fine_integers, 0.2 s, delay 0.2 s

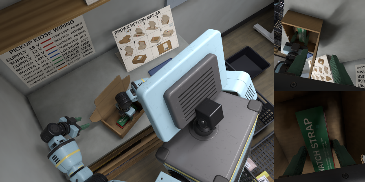R 470 -51 829, 0 1 -100, -99 11 0, 57. L 593 152 1006, -10 -66 -74, 99 -10 -5, 50. Base. Camera 67 326 2134, 30 -37 -88, -84 -53 -6
47044,-5062,82860,-20923,23344,57,5741,59253,15157,100628,18986,17395,-7755,4999,0,0,0

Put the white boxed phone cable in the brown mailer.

46615,-7156,89248,-20837,23455,68,6041,59249,15156,100606,18985,17397,-7760,4999,-2,-12,-4
